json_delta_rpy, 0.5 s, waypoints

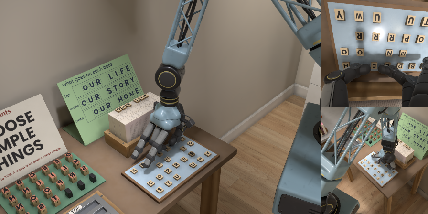R 572 -53 806, 1 6 -100, 29 95 7, 17, tips 0 -22 158, 30 125 156, 0 19 160, -30 122 160. Camera 131 787 1608, 40 -73 -56, -88 -47 -2

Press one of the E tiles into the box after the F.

{"arm": {"position": {"x": 0.4, "y": 0.3, "z": -9.7}, "rotation": {"roll": 0.2, "pitch": 0.0, "yaw": 0.0}, "grip": 0.06, "thumb": {"thumb_x": 0.0, "thumb_y": 1.8, "thumb_z": 0.1}, "index": {"index_x": 0.0, "index_y": -0.3, "index_z": 0.3}, "middle": {"middle_x": 0.0, "middle_y": -4.2, "middle_z": -0.8}, "ring": {"ring_x": 0.0, "ring_y": 3.1, "ring_z": -3.0}}}
